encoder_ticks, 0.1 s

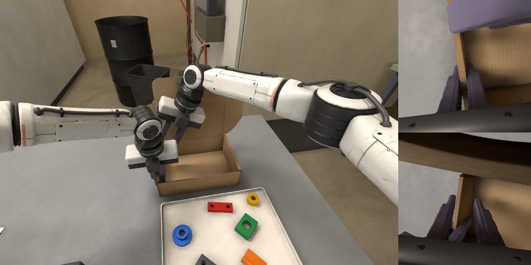R joints 87 10 -94 51 109 -67 37, 611 17 104, 5 43 -90, 0 -90 -43, 33. L joints 95 11 -117 77 94 -63 66, 539 44 27, 14 0 -99, 0 -100 0, 9. Torso joints 355. Base. Head -10 40. Camera 153 -15 534, 76 -13 -64, -17 -98 0
3041,2159,983,2625,3286,1290,2470,33,3134,2169,719,2921,3118,1336,2796,9,355,0,0,2048,1934,2502

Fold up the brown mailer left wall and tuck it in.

3041,2160,983,2627,3286,1291,2471,50,3133,2170,717,2925,3116,1338,2799,40,355,0,0,2048,1935,2501
